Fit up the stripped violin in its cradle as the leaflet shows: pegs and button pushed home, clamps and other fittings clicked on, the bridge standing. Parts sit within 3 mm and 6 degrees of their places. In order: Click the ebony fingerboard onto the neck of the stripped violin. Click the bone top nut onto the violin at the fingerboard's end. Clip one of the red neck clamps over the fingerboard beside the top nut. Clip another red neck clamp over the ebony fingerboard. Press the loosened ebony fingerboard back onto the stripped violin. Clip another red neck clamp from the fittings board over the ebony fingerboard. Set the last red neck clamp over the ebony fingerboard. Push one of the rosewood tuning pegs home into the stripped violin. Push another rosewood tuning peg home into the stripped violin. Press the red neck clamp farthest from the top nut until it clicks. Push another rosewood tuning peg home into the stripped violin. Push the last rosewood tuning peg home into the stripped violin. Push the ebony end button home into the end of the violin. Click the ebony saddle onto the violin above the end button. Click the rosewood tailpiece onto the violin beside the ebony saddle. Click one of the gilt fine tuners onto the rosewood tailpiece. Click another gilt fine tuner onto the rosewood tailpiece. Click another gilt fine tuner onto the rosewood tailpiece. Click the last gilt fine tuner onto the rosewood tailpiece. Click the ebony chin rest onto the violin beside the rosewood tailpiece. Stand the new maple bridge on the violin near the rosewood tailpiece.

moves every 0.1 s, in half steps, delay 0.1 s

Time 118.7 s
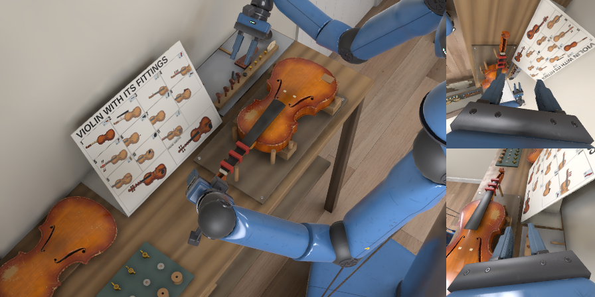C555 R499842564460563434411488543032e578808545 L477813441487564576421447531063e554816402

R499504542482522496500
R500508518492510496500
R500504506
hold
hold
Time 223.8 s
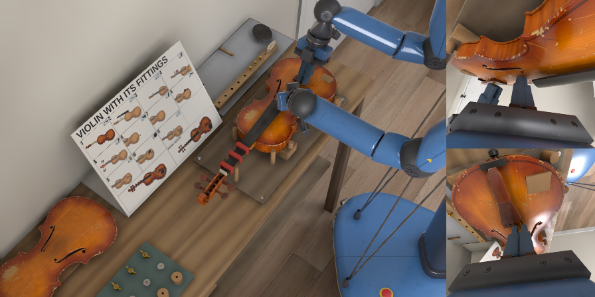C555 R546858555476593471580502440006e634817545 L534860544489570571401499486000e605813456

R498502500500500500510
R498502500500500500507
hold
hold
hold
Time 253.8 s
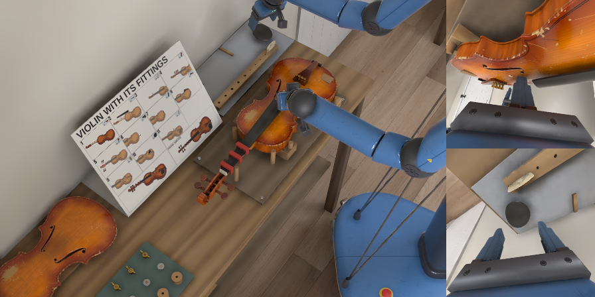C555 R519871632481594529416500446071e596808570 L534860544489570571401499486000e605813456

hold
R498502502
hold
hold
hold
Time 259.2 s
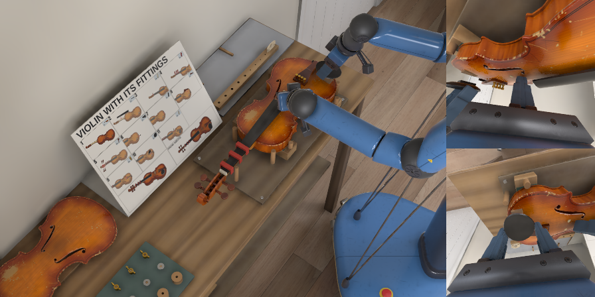C555 R565855564471593522440500420057e660812544 L534860544489570571401499486000e605813456

hold
hold
hold
hold
hold
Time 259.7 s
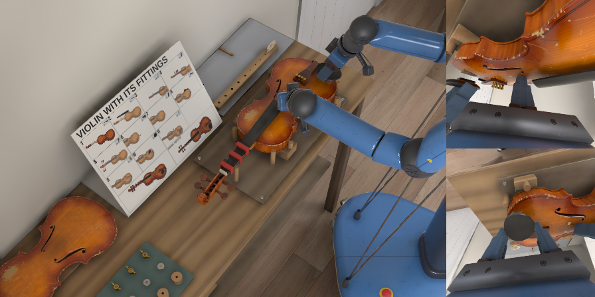C555 R565856564471593522440500420057e660812544 L534860544489570571401499486000e605813456

R498500502
hold
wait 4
R498508502
R498516502
R498518500
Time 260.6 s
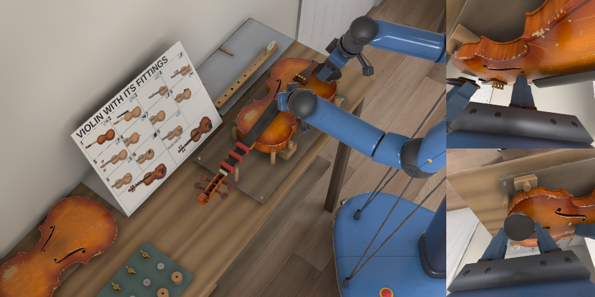C555 R565857564471593522440500420057e660812544 L534860544489570571401499486000e605813456

R498516500
R500514502
R498514502
R498516500
R498522500
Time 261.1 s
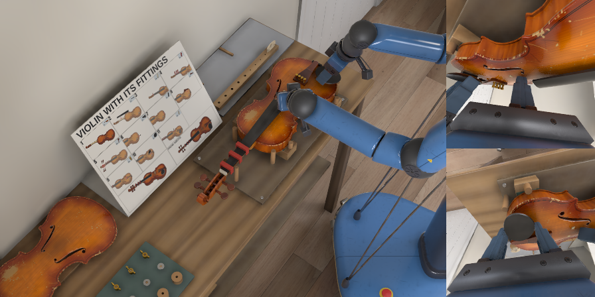C555 R565860564471593522440500420058e661811544 L534860544489570571401499486000e605813456

R500528500
R500532500
R500532500
hold
hold
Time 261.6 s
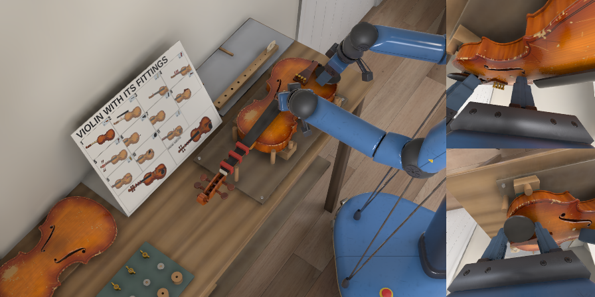C555 R565861564469592523440500420058e661811544 L535860544489570571401499486000e605813456

hold
R500518502
R500512502
R500504500
R498498500
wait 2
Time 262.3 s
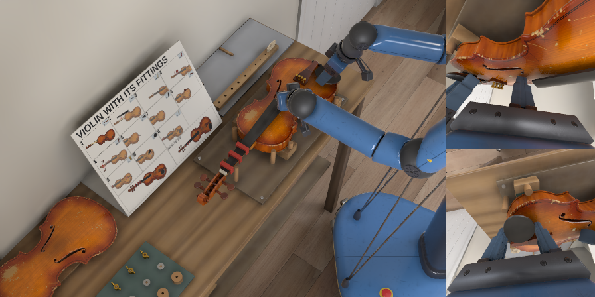C555 R565861564471593522440500420058e661811544 L534860544489570571401499486000e605813456

R498496502500500500500
hold
hold
hold
R498500500
R498502500500500500510
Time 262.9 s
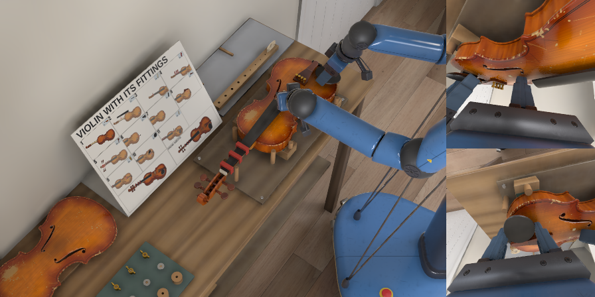C555 R565861564471593521440499420057e661811544 L534860544489570571401499486000e605813456

R498502500500500500508
hold
hold
hold
hold
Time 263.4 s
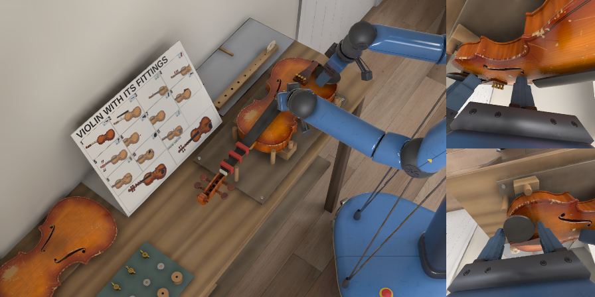C555 R565861564471593522440500420067e661811544 L534860544489570571401499486000e605813456

hold
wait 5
R500482502 L502498498498500500500
R497464505498504500500 L500476498
R484462521496518497500 L485454491497504504500
R468470538495536497460 L472448476493508507540
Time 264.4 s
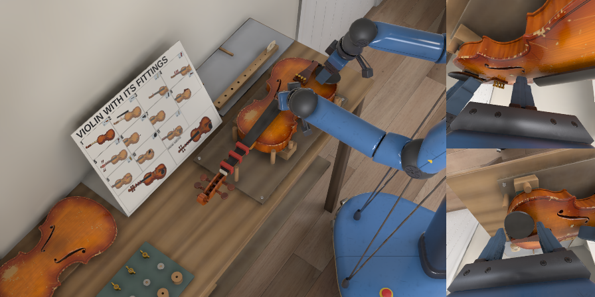C555 R564857564471593521439499421065e661812544 L534858544489570570401499486000e605813456

R457486553493548496460 L448462453486514511540
R451502560493556496460 L428478433480520516540
R449510563493558496460 L417486424478524518540
R449512563493558496468 L418488422476524520540
R451514564491558496500 L420488423476524520527
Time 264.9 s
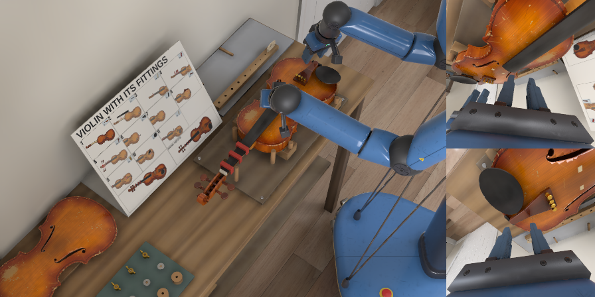C555 R553855579485596525410497456033e638817545 L519849530490578562401486502035e596810456

R453514562491558496500 L419486425476522520500
R453516562493558496500 L420484423476522520500
R453516564493558496500 L420486423476522520500
R451516564491558496500 L418486422476524520500
R449516561491558496500 L417486424476524520500
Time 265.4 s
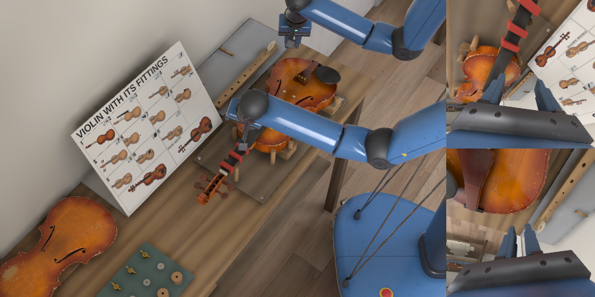C555 R540859596502598520401500511015e611815554 L497845509487588545408472528062e580802456

R451522562492558498500 L417484424476522520500
R456530558492556498500 L421484427476522520500
R469532541494540499500 L438486441481518515500
R484530521498520500500 L459490459488512510500
R495518507500508500500 L480494478495504507500
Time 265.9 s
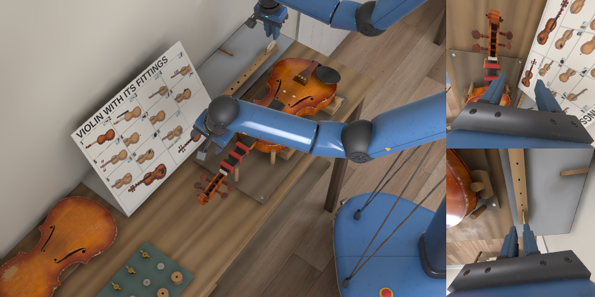C555 R527866612512599508418505557015e590806568 L476841489480593529422467553062e566791454

R500504500 L495498493497500504500
hold
hold
hold
hold
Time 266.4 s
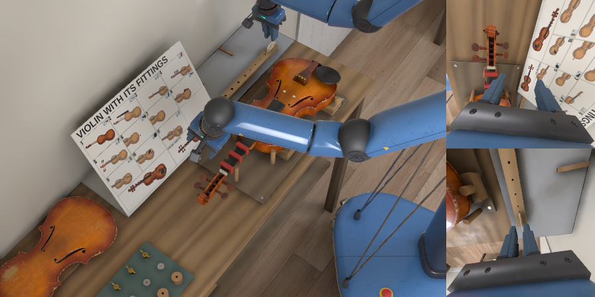C555 R527868613513599508420505560015e589805569 L473841486478594527424466556062e564790453

hold
hold
hold
R502500500
hold
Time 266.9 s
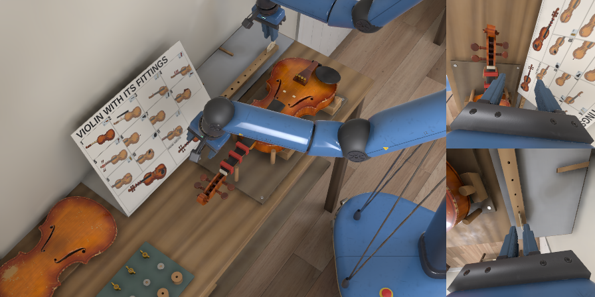C555 R526868613513599508420505560015e589805569 L473841486478594527424466556062e564790453

R502500500
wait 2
R502512498
R502526498
R500536498
R500538500502500502500
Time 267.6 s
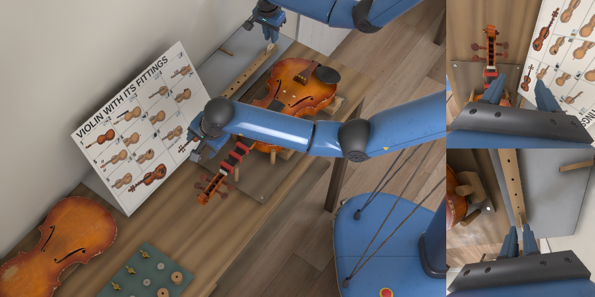C555 R527871612513599508420505560015e589805569 L473841486478594527424466556062e564790453

R500532500
R500522498
R500510500
hold
hold
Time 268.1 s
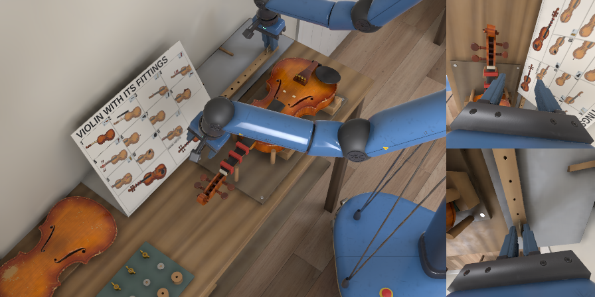C555 R527879612512599509420504560015e589805569 L473841486478594527424466556062e564790453

R500498500500500500485
hold
hold
hold
hold
hold
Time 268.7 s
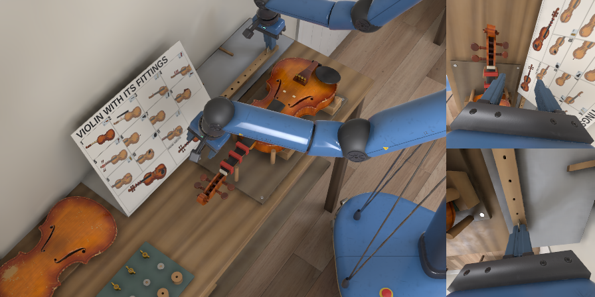C555 R527879612512599509420504560001e588805569 L473841486478594527424466556062e564790453

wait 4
R500498498
hold
hold
R500482500
R501460496500498500500
